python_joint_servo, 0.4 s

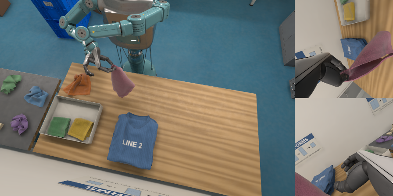R joints 23 56 -47 132 -19 -42 152, 483 -143 1021, 52 82 -25, 85 -53 0, 44, tips 15 18 124, 21 76 126, 4 76 125. L joints 119 -15 -96 50 65 -115 14, 534 47 1217, -11 86 -50, -92 11 39, 0, tips 16 -46 122, 21 -56 125, 3 -53 124. Torso joints 326. Base. Camera 980 336 1982, -36 -8 -93, -20 98 -1
right.servo_j([0.396, 0.978, -0.815, 2.310, -0.338, -0.741, 2.649])
right.gripper.move(0.044)
right.move_thumb(0.015, 0.018, 0.124)
right.move_index(0.021, 0.076, 0.126)
right.move_middle(0.004, 0.076, 0.125)
left.servo_j([2.073, -0.254, -1.675, 0.878, 1.137, -2.003, 0.242])
left.gripper.move(0.000)
left.move_thumb(0.016, -0.046, 0.122)
left.move_index(0.021, -0.056, 0.125)
left.move_middle(0.003, -0.053, 0.124)
torso.move(0.326)
base.move(0.000, 0.000, 0.000)

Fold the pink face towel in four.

right.move_thumb(0.015, 0.017, 0.124)
left.servo_j([2.073, -0.254, -1.675, 0.877, 1.137, -2.004, 0.241])
left.move_thumb(0.020, -0.075, 0.105)
left.move_index(0.020, -0.031, 0.113)
left.move_middle(0.005, -0.044, 0.119)
